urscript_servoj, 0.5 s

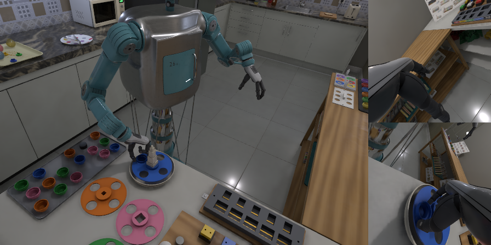R joints -27 18 26 122 63 -82 -84, 255 -324 889, 20 -7 -98, 35 94 0, 30, tips 15 16 124, 15 77 126, 6 45 63. L joints 3 44 -3 144 32 -96 36, 360 283 1053, 0 0 -100, -100 0 0, 96, tips 15 12 123, 21 -106 124, 4 -106 125. Torso joints 422. Base. Camera 842 -706 1632, -54 58 -61, 69 72 8
servoj([-0.4637, 0.3214, 0.4522, 2.1237, 1.1004, -1.4304, -1.4675]) # right
rq_move(176) # right
set_thumb([0.015, 0.016, 0.124]) # right
set_index([0.015, 0.077, 0.126]) # right
set_middle([0.006, 0.045, 0.063]) # right
servoj([0.0575, 0.7672, -0.0500, 2.5097, 0.5563, -1.6670, 0.6238]) # left
rq_move(0) # left
set_thumb([0.015, 0.012, 0.123]) # left
set_index([0.021, -0.106, 0.124]) # left
set_middle([0.004, -0.106, 0.125]) # left
set_torso([0.422])
set_base([0.000, 0.000, 0.0000])

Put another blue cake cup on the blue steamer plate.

servoj([-0.4754, 0.3262, 0.4734, 2.1660, 1.1079, -1.4519, -1.4215]) # right
rq_move(165) # right
set_thumb([0.015, 0.013, 0.124]) # right
set_index([0.015, 0.081, 0.126]) # right
set_middle([0.006, 0.043, 0.073]) # right
set_base([0.000, 0.000, -0.0002])
